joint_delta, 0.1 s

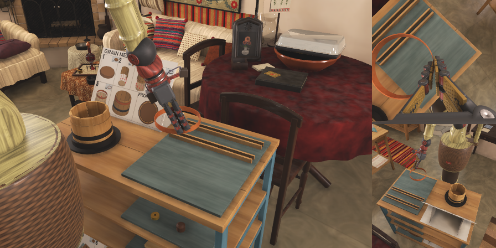R joints 24 11 39 112 -115 8 -48, 487 -243 213, 28 -27 -92, -67 -74 1, 2. Torso joints 406. Base. Camera -274 -741 766, 72 46 -51, 53 -85 -1

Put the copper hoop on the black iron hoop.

R426501480529552519518498 B500500500
